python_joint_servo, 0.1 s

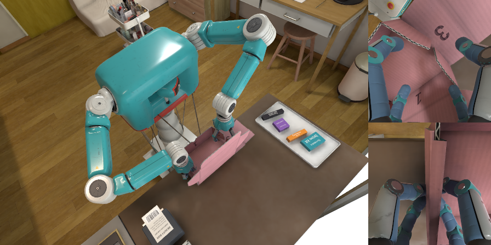R joints 66 49 -69 118 76 -84 38, 382 -151 790, 0 8 -100, 74 67 5, 9, tips 0 -11 119, 12 0 119, 0 12 120, -13 0 120. L joints 113 38 -107 110 106 -58 -8, 395 79 860, 1 0 -100, 5 100 0, 86, tips 0 50 123, 50 0 123, 0 -50 123, -50 0 123. Torso joints 362. Base. Camera 741 -309 1739, -49 28 -82, 66 74 -14
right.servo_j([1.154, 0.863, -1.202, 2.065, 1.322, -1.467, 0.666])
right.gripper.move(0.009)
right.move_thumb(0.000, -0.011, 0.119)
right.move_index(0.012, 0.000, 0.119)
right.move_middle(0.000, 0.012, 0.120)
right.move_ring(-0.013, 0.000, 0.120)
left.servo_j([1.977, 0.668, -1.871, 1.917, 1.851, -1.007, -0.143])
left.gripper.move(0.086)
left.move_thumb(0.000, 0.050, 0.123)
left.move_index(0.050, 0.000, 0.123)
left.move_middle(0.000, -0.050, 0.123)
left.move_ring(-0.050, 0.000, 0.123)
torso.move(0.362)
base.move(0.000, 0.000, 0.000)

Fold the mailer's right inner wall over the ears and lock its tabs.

right.servo_j([1.154, 0.862, -1.202, 2.061, 1.324, -1.468, 0.664])
right.gripper.move(0.000)
right.move_thumb(0.000, 0.011, 0.101)
right.move_index(-0.021, -0.001, 0.088)
right.move_middle(0.000, -0.023, 0.087)
right.move_ring(0.020, -0.001, 0.089)
left.servo_j([1.969, 0.666, -1.867, 1.899, 1.860, -1.015, -0.165])
left.gripper.move(0.087)
left.move_thumb(0.000, 0.049, 0.123)
